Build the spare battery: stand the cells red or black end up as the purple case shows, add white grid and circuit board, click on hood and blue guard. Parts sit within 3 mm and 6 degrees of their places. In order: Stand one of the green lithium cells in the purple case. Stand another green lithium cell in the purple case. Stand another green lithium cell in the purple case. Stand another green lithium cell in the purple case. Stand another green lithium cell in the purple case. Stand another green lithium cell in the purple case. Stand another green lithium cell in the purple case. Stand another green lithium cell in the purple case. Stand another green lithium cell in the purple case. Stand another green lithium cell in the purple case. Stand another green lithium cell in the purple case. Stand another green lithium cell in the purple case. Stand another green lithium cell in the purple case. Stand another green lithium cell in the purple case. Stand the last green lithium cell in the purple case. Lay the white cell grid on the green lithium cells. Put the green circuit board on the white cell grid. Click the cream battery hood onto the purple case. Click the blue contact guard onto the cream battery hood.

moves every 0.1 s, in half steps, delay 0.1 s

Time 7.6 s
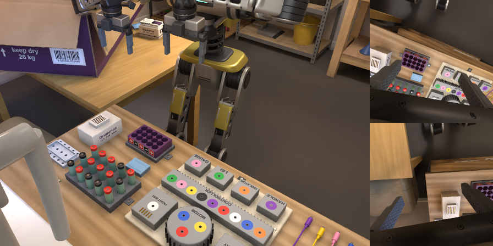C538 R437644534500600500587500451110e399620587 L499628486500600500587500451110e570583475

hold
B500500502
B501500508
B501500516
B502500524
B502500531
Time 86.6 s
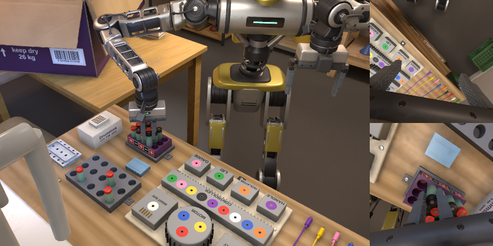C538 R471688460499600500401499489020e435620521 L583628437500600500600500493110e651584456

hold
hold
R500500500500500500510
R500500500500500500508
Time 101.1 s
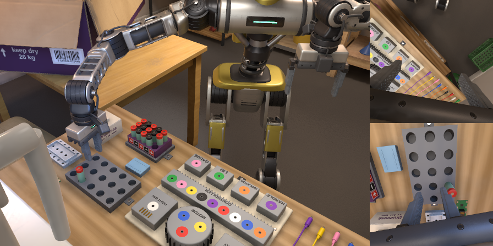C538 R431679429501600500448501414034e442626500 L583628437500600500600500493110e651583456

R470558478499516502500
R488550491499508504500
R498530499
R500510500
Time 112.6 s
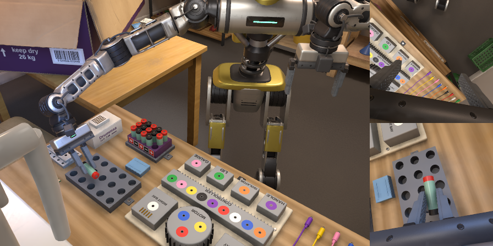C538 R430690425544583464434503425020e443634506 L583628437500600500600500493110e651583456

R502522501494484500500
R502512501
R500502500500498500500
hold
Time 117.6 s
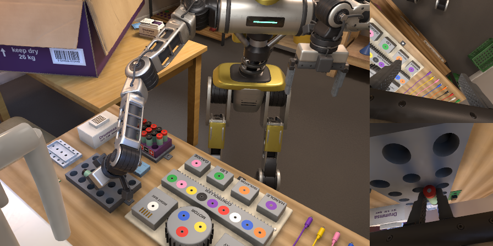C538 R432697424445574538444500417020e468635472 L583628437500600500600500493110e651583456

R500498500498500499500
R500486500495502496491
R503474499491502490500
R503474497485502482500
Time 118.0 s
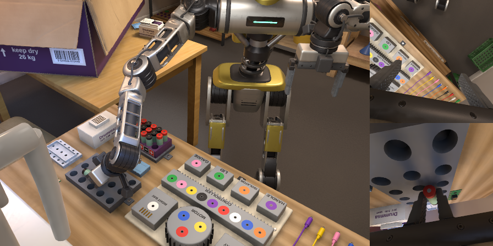C538 R432695424446576536443499418020e466634473 L583628437500600500600500493110e651583456

R506480496480502473500
R506484496477504470500
R506484496475504469500
R506484496475504469500
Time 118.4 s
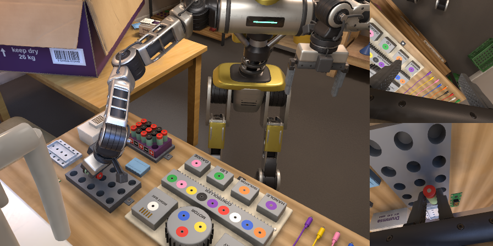C538 R434691423463590525441498419020e457631480 L583628437500600500600500493110e651583456

R506482496477502470500
R506482496477502470500
R503482497476504472500
R501482498476504472500
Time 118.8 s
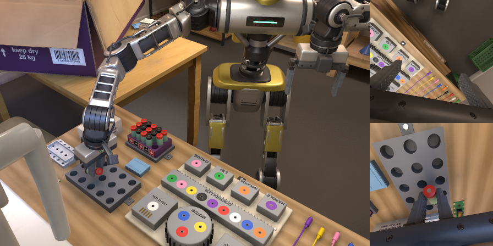C538 R435687422484598508439497421020e449629488 L583628437500600500600500493110e651583456

R498482499475504469500
R497486503475502469500
R494490504477502470500
R492494505477502470500
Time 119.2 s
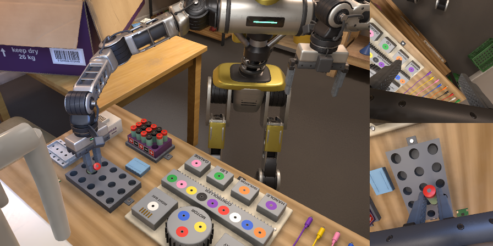C538 R434684422506599490437496423020e444628498 L583628437500600500600500493110e651583456

R492496505477504470500
R491496507474504471500
R489496507474504471500
R489496507477504470500
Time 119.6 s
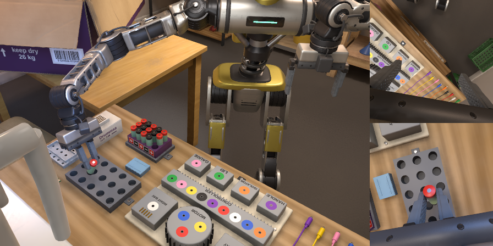C538 R433683424527592473434497425020e440628506 L583628437500600500600500493110e651583456

R492498505477504470500
R490500505476502472500
R491504507476502472500
R497510503478502473500
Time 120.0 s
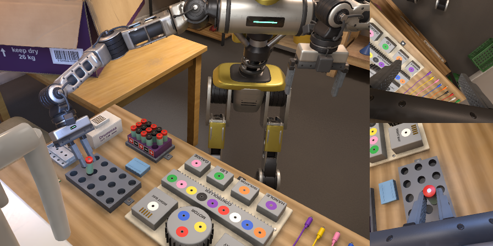C538 R430683425545578457432498427020e439629511 L583628437500600500600500493110e651583456

R499514502482504479500
R500510500490502488500
R500504500
hold
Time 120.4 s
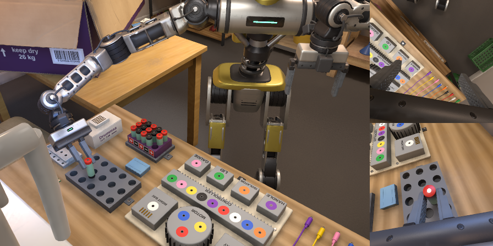C538 R430685425554567448431500428020e441633512 L583628437500600500600500493110e651583456

hold
R500506500
R500512500
R500514500
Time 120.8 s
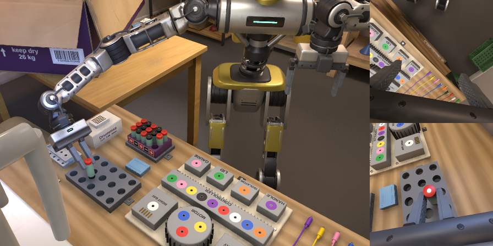C538 R430686425553567448431500428020e441634512 L583628437500600500600500493110e651583456

R500512500
R500508500
R500504500
hold
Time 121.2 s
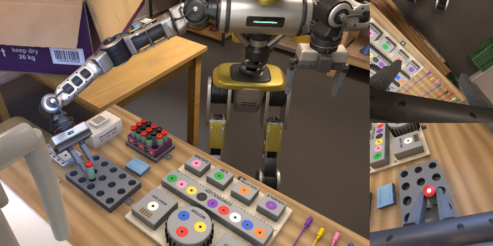C538 R430688425553567448431500428020e442635511 L583628437500600500600500493110e651583456

R500502500500500500517
hold
hold
hold
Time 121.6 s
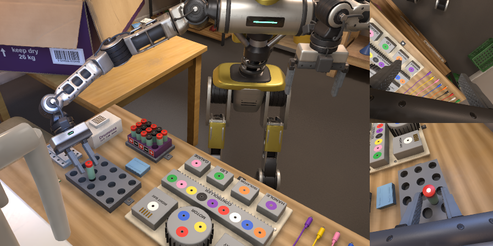C538 R430688425553567448431500428037e442635511 L583628437500600500600500493110e651583456

R500500500501500503500
R500500500511500511500
R503500499522500521500
R503498497526500527500
R503498499526500527500
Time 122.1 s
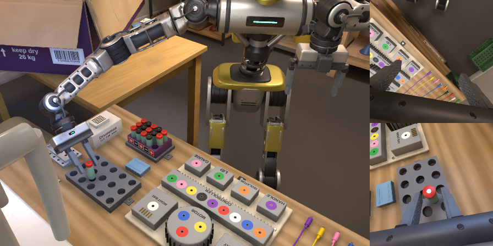C538 R430688425548575454431500428037e441633511 L583628437500600500600500493110e651583456

R500498500526500527500
R501498498526500527500
R501498498526500527500
R501498498526500527500
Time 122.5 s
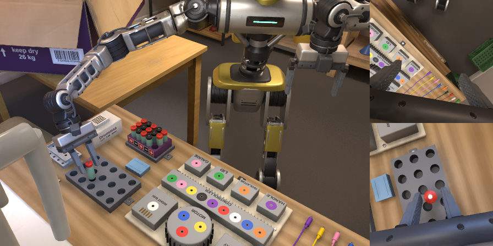C538 R431688425531590470431500428037e440629508 L583628437500600500600500493110e651583456

R500496500526500527500
R502496501526500527500
R500496500526500527500
R501496498524500526500
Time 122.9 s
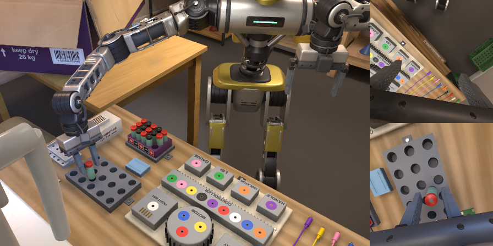C538 R431687425512599488431500428037e442628501 L583628437500600500600500493110e651583456

R500496500515500516500
R500498500
hold
hold
